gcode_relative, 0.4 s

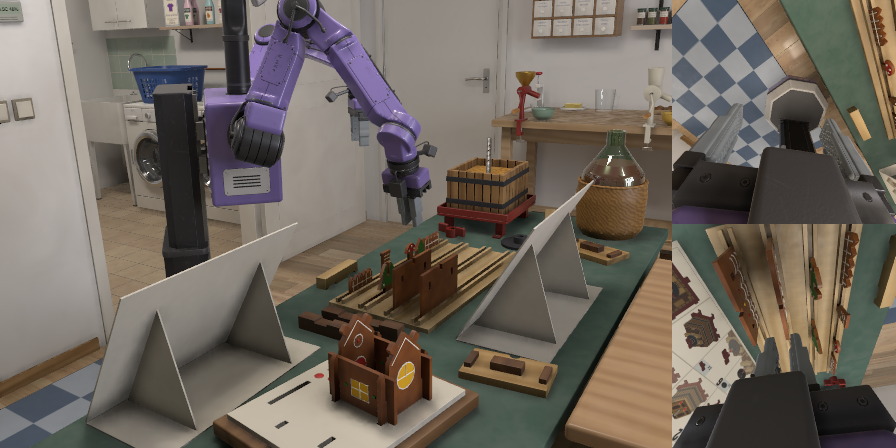R 413 -358 212, 19 17 -97, -66 76 1, 17. L 424 164 310, 0 -1 -100, -1 -100 1, 94. Camera -14 -1664 625, 18 94 -29, 98 -20 -4

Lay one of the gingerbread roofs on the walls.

T1 G91 G1 X7.3 Y6.5 Z-46.7 A0.0 B0.0 C0.2 S16.9
T2 G91 G1 X0.0 Y0.1 Z0.0
